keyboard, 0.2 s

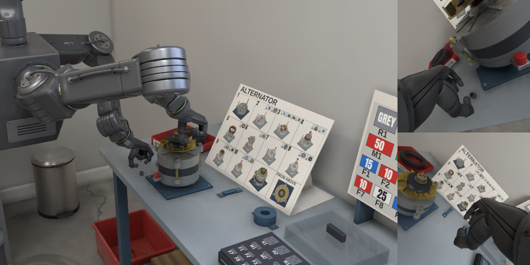R -19 573 1281, 0 100 0, 78 0 63, 13, tips 14 21 90, 14 57 92, 6 37 62, -8 33 56, -18 33 50. L -191 763 1509, 0 100 0, -72 0 -69, 15, tips 14 -20 90, 14 -59 91, 6 -37 62, -8 -34 55, -18 -33 50. Base. Camera 795, 0 39 92, 100 0 0

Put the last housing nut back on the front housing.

R> f1 L> f1 w1 x1
